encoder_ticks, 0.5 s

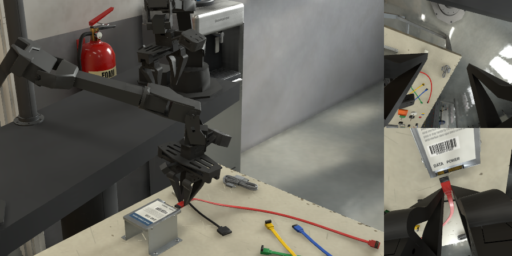R joints 34 36 73 1 76 -45, 465 -192 70, -8 -3 -100, -97 21 8, 13. L joints 65 37 38 -4 105 60, 289 6 235, 5 4 -100, 7 100 4, 66. Camera 1075 -1119 727, -49 77 -41, 85 53 -1
2433,2457,2874,2063,2918,1541,13,2789,2474,2479,2005,3246,2731,66

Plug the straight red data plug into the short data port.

2429,2451,2884,2063,2911,1534,3,2789,2474,2479,2005,3246,2731,66
